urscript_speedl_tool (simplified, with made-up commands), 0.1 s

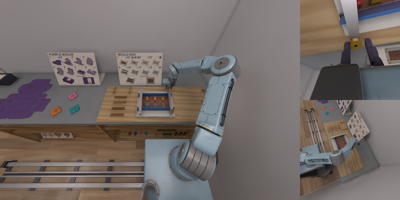R 182 649 607, 0 100 0, -100 0 -1, 33. Base. Head 0 54. Camera 742, 0 81 59, 100 0 0

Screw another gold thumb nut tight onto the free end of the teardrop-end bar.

speedl(in_tool([0.000, 0.000, 0.000, 0.00, 0.00, 0.00]), a=5)
rq_move(184)
set_base([0.000, 0.000, 0.00])
set_head([0.00, 0.00])
